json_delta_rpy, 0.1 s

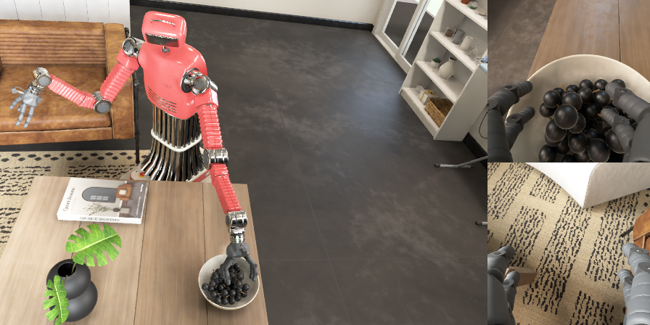R 660 -440 225, 55 -19 -81, -33 -95 0, 126, tips 18 -74 147, 18 74 147, -18 74 147, -18 -74 147. L 551 895 119, 42 55 -73, 80 -61 0, 89, tips 19 52 147, 18 -52 147, -18 -52 147, -18 52 147. Camera 1363 1269 1488, -66 -38 -65, -60 78 16

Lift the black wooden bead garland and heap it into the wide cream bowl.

{"left": {"grip": 0.71}}
